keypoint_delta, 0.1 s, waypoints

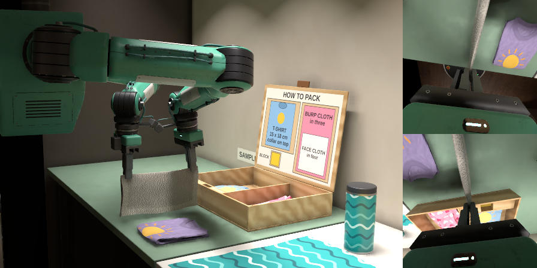R -28 351 1573, 12 99 6, -48 1 88, 4. L -216 351 1474, -1 100 0, 47 1 -88, 6. Base. Camera 493, 0 15 99, 100 0 0

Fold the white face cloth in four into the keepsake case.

R500500501498499504503499496 L500500501501500495497500503 B500500500
